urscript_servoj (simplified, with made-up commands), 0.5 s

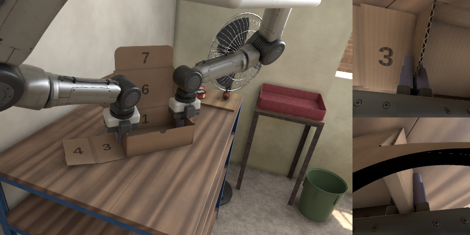R joints 19 31 -82 108 23 -79 95, 226 -98 872, 0 0 -100, -28 -96 0, 9. L joints 27 35 -91 107 13 -68 70, 287 113 877, 25 -7 -97, -29 -96 0, 3. Torso joints 592. Base. Camera -322 477 1329, 63 -62 -47, -67 -74 8
right: servoj([0.3234, 0.5487, -1.4356, 1.8766, 0.3990, -1.3873, 1.6570])
right: rq_move(230)
left: servoj([0.4747, 0.6178, -1.5838, 1.8729, 0.2317, -1.1875, 1.2292])
left: rq_move(248)
set_torso([0.592])
set_base([0.000, 0.000, 0.0000])

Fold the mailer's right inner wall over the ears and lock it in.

right: servoj([0.3151, 0.5321, -1.4400, 1.8262, 0.3895, -1.3536, 1.6488])
right: rq_move(211)
left: servoj([0.4752, 0.6204, -1.5828, 1.8810, 0.2318, -1.1935, 1.2314])
left: rq_move(246)
set_torso([0.590])
set_base([0.000, 0.000, 0.0002])
